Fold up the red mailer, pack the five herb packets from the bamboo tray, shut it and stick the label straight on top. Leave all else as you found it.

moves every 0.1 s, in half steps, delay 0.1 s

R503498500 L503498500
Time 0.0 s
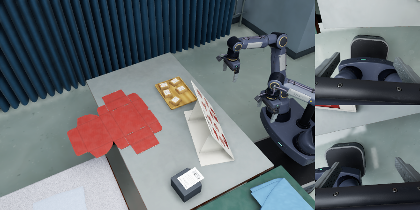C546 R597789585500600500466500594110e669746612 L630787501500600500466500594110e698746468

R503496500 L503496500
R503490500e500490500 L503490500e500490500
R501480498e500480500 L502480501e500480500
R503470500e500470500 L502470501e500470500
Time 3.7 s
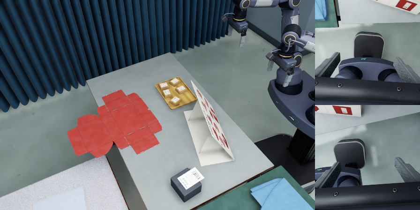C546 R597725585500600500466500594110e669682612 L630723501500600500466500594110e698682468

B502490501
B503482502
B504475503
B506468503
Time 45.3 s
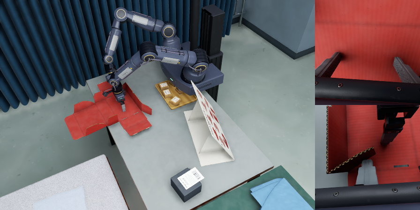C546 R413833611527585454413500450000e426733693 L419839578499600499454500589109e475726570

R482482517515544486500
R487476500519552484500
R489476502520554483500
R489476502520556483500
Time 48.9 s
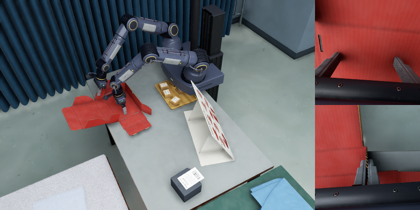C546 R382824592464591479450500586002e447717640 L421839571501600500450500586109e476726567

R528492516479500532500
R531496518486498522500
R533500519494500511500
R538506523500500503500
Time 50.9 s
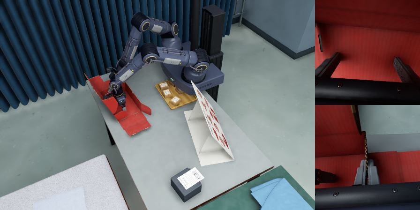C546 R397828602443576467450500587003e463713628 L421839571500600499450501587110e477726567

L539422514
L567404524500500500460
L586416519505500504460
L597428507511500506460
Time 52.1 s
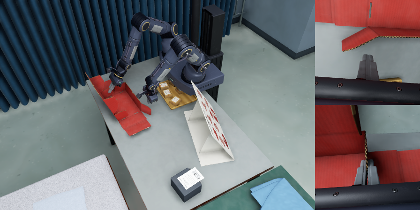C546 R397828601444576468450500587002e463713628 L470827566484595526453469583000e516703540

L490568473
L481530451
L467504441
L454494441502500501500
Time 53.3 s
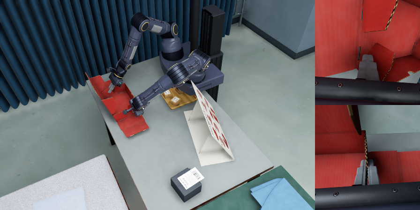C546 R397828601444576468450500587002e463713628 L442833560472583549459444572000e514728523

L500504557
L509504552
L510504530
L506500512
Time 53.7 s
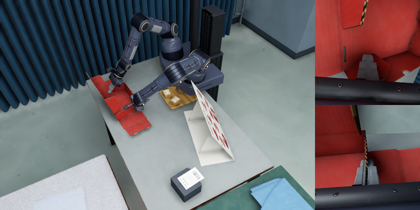C546 R397828601444576468449500586002e463713628 L443834571472582550460443571000e510728525

hold
hold
hold
hold
L500502500
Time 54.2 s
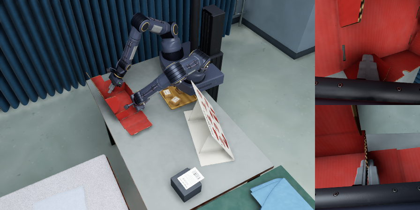C546 R397828601444576468449500586002e463713628 L443834571472582550460443571000e510728525

hold
hold
hold
L499500467
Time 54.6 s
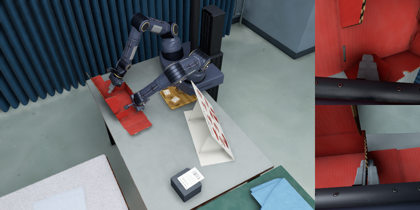C546 R397828601444576468449500586002e463713628 L443834571472582550460443571000e510729525

L500500433
L515502426
L536504442
L552502456
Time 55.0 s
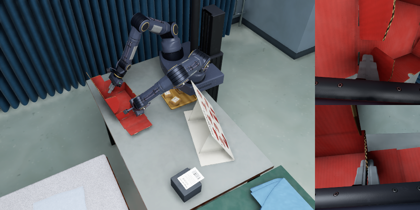C546 R397829601444576468449500586002e463713628 L444834560472582550460443571000e515730522

L559494464
L553468449
L541448428497498498500
L537452403489498494500
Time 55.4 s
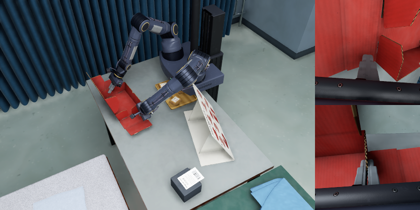C546 R397829601444576468450500586002e463713628 L456831548472582549460443571000e529725519

L534474393483498490500
L531496388478496486500
L527510393476496485500
L516536428478496486500
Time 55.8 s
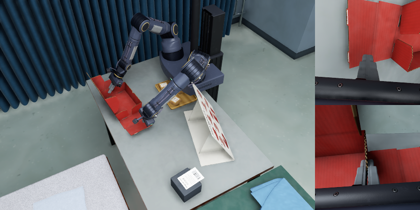C546 R397829601444576468450499586002e463713628 L463826524477590537454456577000e530721521

L505560469484498488500e469530492
L498560496490500493500
L495540504494500498500
L497518508
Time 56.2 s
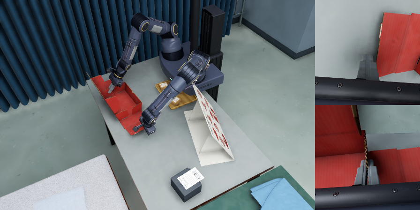C546 R397829601444576468450499586002e463713628 L464837517483594528451467580000e525726519

L498506506498500499500
L500500503
hold
hold
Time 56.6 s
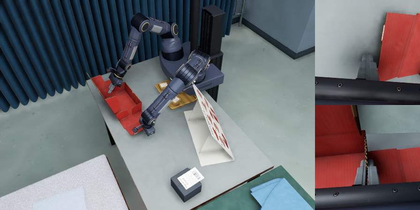C546 R397829601444576468450499586002e463713628 L463839518483595527450468581000e524727519

hold
hold
L499496502
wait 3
L492500511502500501500
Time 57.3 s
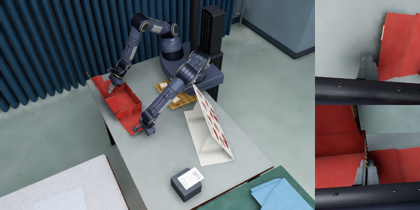C546 R397829601444576468450499586002e463713628 L463838518483595527450468581000e524726519

L485500521505500504500
L481498523516500512500
L482494521529500519500
L478490523537500525500
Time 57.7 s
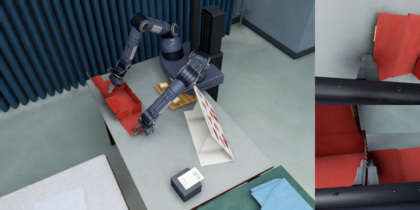C546 R397829601444576468450499586002e463713628 L460838521477590538453456576000e528731516

L470484530540500527520
L463478537538500526500
L460474540535500523540
L467466535531498523540
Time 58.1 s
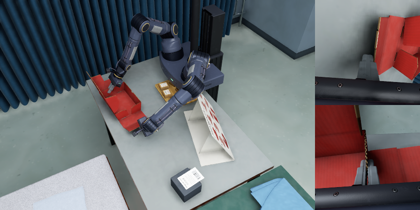C546 R396829602443576469451499587002e463714627 L454834527463571560463430561004e534743511

L469462532528496523540
L466458532523494522540
L469462529517490520533
L468464533513484520500
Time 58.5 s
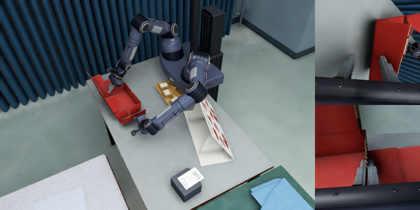C546 R396829602443576469451499587002e463714627 L449827532453556568471417548055e537748510

L464468538507482518500
L459472545502486511500
L459478549499492504500
L455478561494496498500
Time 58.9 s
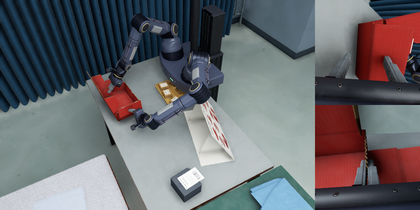C546 R396829602443576469451499587002e463714627 L440820542440547565476412541066e540749509

L456478567486498492500
L469484562478500486500
L485490554473500483500
L501500543466494482500
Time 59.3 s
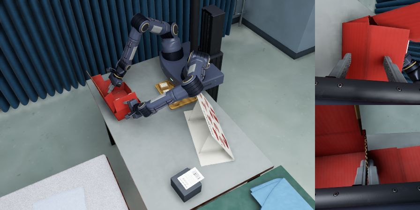C546 R396829602443576469451500587002e463714627 L434818553443558559470419550066e532740512

L511504533460492483500
L509504519473494490500
hold
hold
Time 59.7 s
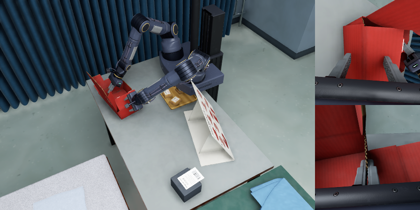C546 R396829602443576469450499587002e463714627 L435818558447573542461434565066e523722522

hold
L511502526498492499500
L521502545498484499500
L514506538491486496500
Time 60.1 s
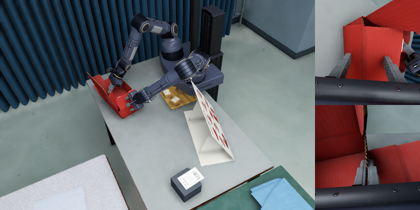C546 R397829602443576469450498587002e464714627 L438818562445574539457435563066e523720523

L502510517482490491500
R506522499499498492500 L494512505477494491500
R506526499498498493500 L493514502476496492500
R506532499498498496500 L494516501476496492500
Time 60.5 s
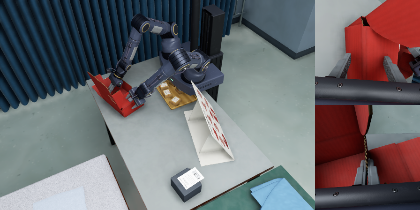C546 R397829602442575468450498586002e464715626 L438820564447581525451447569066e514711535

R505536496497498498500 L494518501478494493500
L494520501479494495500
R501530496 L494522498479496495500
L494524498481496496500
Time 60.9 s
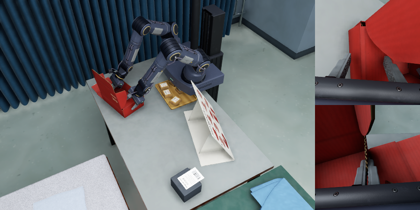C546 R397831602440572466450499587003e464717624 L437823564448585510447459574066e504705548

L494526498481496496460
L496528499482496494460
L497534498480496493460
L496550495473496490500
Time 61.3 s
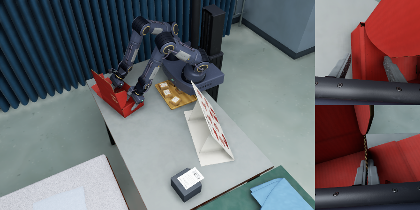C546 R397831602440572466450499587002e464717624 L436824564447585499446467577066e498704558

L499566492463496483500
L508586479455494469460
R494504498500500500500 L494504498503500500500
L494504498501500498503
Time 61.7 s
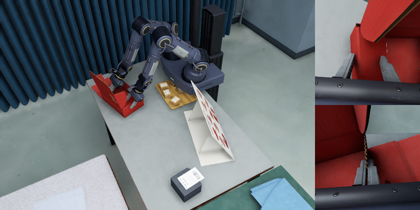C546 R397831602440572466450499586002e464718624 L435824565446584492445473579051e495702566

hold
hold
hold
R503504500 L507506500518504496512
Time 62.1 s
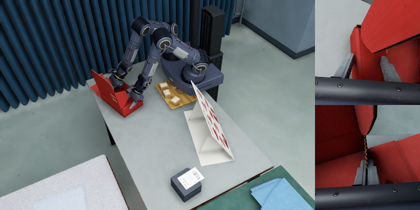C546 R396831602439572466450499587002e464717624 L434824565446584493445471579054e495702565

L517498500540508493500
L517494490538506493500
L510494493520504497500
L503502500501502498500
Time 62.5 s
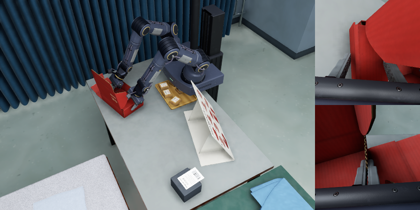C546 R396831601440572466450499587002e464717624 L436824564450585514447457573066e505706545

L499512502488498496500
L499514502485498496500
hold
L502512497494498498500
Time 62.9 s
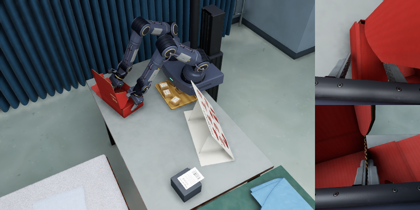C546 R396831601440572466450499586002e464717624 L436825565450586508446462575067e501705551

L502518497490496497500
L500518497487498498500
hold
L500506500493498500500
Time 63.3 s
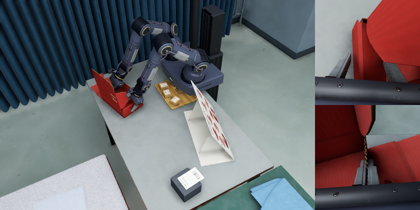C546 R396831601439572466450499586002e464717624 L436828564451587502445467577066e497705556

L498512499488498499500
L498512499488498499460
L500506500493498500460
L503502500498500499460
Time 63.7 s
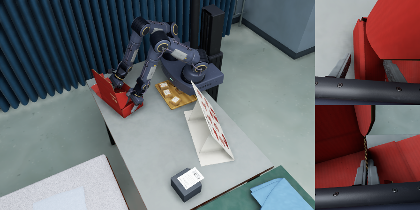C546 R396831601439572466450499586002e464717624 L435830564451587496444472578066e493706563

hold
hold
L502500501498498499460
L499498504499500502490
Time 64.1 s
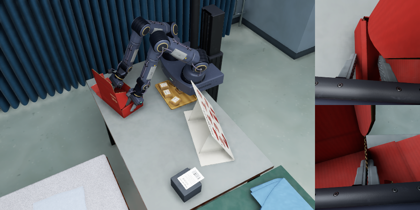C546 R396831602439572466450499587002e464717624 L436830563452588496444473578036e492706563

L495496506499502502471
hold
hold
hold
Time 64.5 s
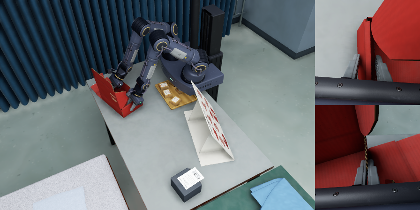C546 R395831602439572467451499587002e464718623 L436830563453588494443474578026e492705565

hold
L494496508502502504500
L494504508496502502500e493508492
L494520505483502500500e467518535
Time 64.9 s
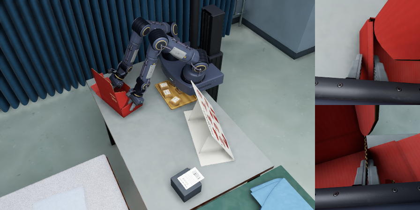C546 R396831602439572467451498587002e465718623 L436830563454588492441476577020e491705567

L496534502473504493500e445528591
L500548497466508485500
L502556494471510486500
L504560491
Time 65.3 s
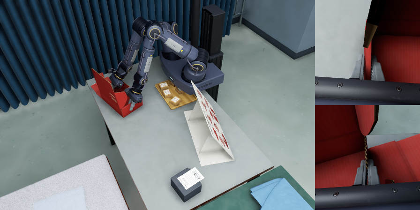C546 R396831603438572468452498588002e464718623 L436831562463588472438499579011e484707592

R498502496500500500500 L498502496500502500500
hold
R501502496503504500500 L506500512500506500500
hold
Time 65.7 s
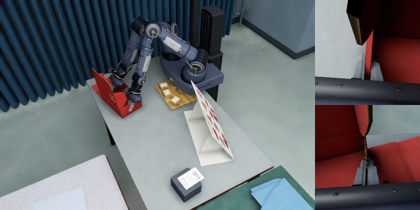C546 R396831603439572467451499587002e464717624 L435832560464588470436500577008e483709600

hold
R500502493 L507518518500514500500
R500500490 L511532523500520500500
L514540518
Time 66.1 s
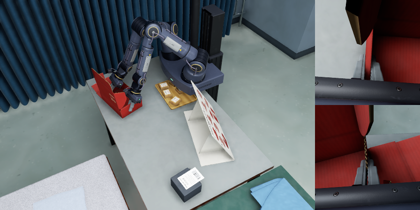C546 R396831603438572468452498588002e464718623 L435832560463588470438501578009e482709599

R500500500500500500500 L500500500500498500500
hold
hold
R499500504 L499498504502500497500
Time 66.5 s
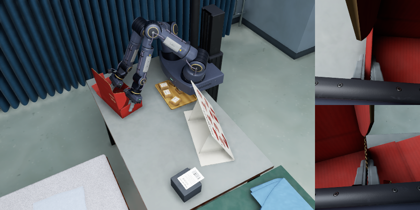C546 R396831602439572468452498588002e465717623 L435832559463587469437501578008e482709598

R499500504
L504500501500500500500
hold
hold
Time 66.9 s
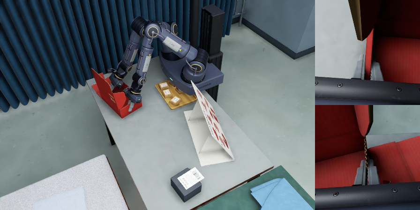C546 R396831603439572467452499588002e464717623 L435832559463587469437501577008e483709599

L503498500500500500510
L503498500500500500507
hold
hold
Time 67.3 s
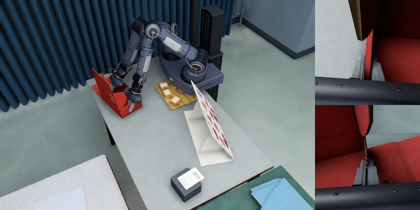C546 R396831603439572467452499588002e464717623 L435831559463587469437501577019e483709599

hold
hold
L503500502
L508512506501500498500
L516528509501498498500
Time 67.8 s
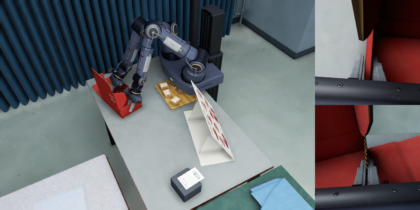C546 R396831603439572468452499588002e464717623 L435832559463587469437500577016e482709598

L514532508501498498500
R499500502500502500514 L509530504501500498503
L506528502
L506534499
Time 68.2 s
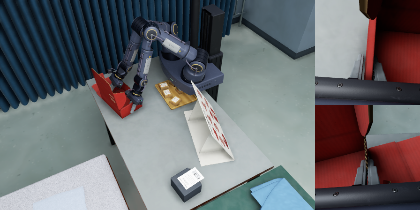C546 R396831603439572468452499588003e464717623 L437836561464588470436500577016e480712596

R500500500499500502500 L506532499
R503496500 L504530498496500502500
R518470509
R534436518 L502526497494500505481
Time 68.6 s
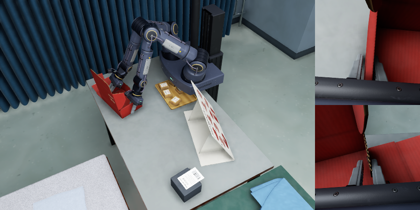C546 R396831603439572468452499588016e464718623 L437837561466590472436499577019e480712595

R540412520
R537406520
R523438512
R509476504
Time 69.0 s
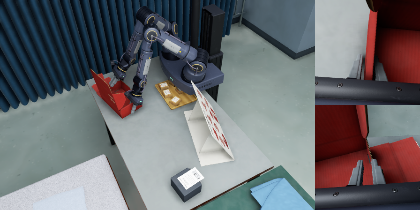C546 R404813607438572467452499588016e475700633 L437837561466590473436499577013e480712594

hold
hold
hold
R501498498
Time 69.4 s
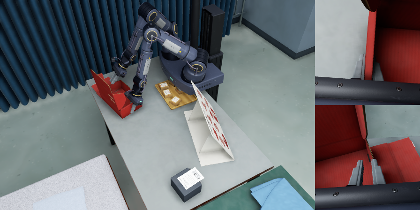C546 R404812608439572468452499588016e475700633 L437837561466590473436499577009e480712595

hold
hold
L501528496492500507507
L501532496
hold
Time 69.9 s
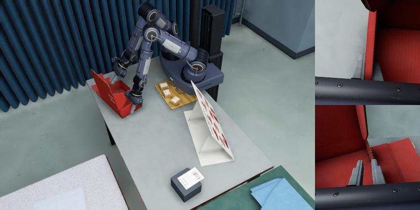C546 R404812607438572468452499588016e475700633 L437837561466590473436499577009e480712595

hold
hold
hold
hold
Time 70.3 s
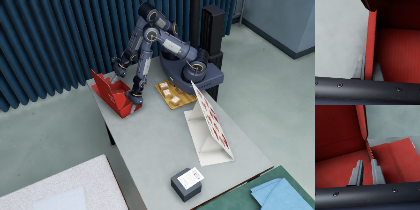C546 R404812607438572468452499588016e475700633 L437837561466590473436499577009e480712595

hold
hold
L501532496492500507508
L501534496
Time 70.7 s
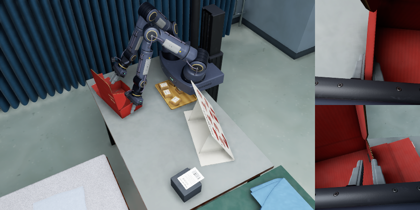C546 R404812607438572468452499588016e475700633 L437837561466590473436499577009e480712595

hold
hold
hold
hold
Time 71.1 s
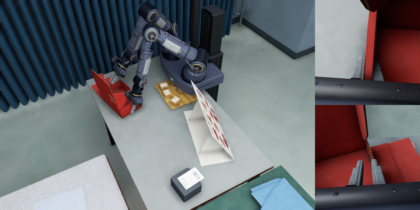C546 R404812607438572467452499588016e475700633 L437837561466590473436499577009e480712595

hold
hold
hold
hold
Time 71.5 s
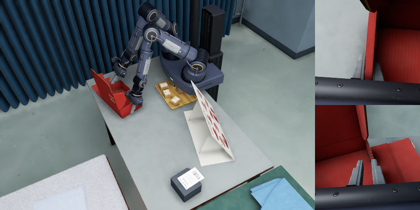C546 R404812607438572468452499588016e475700633 L438838561466590473436499577010e480712595

hold
hold
hold
R510496530503502475484 L502522494492500507490
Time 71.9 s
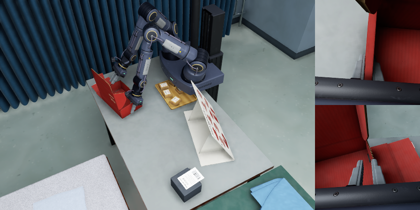C546 R404812607438572468452499588016e475700633 L438838561466590473436499577010e480712595

R522490561507502450500 L502512494
R526482579508504442500 L501504496
R528482583510502443500 L506498495
R531502593505496454500e436504654 L534500501494508505500
